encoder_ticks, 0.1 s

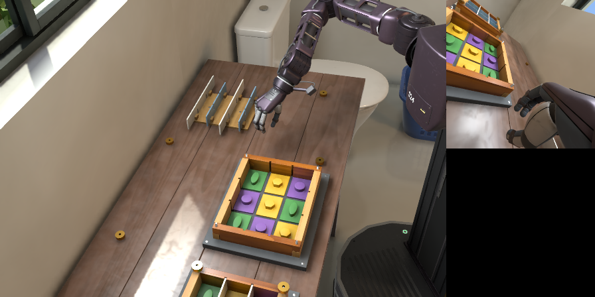R joints 92 68 -111 125 42 -41 55, 473 -187 97, 13 5 -99, 91 40 14, 28, tips 12 19 104, 20 60 105, 5 60 105, -9 34 56, -18 33 50. Torso joints 652. Base. Camera 766 947 1076, -10 -74 -67, -98 20 -7
3098,2826,783,3465,2527,1584,2674,28,12,19,104,20,60,105,5,60,105,-9,34,56,-18,33,50,652,0,0,2048

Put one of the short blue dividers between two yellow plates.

3081,2880,806,3460,2474,1502,2796,29,12,19,104,20,60,105,5,59,105,-9,34,56,-18,33,50,652,0,0,2048
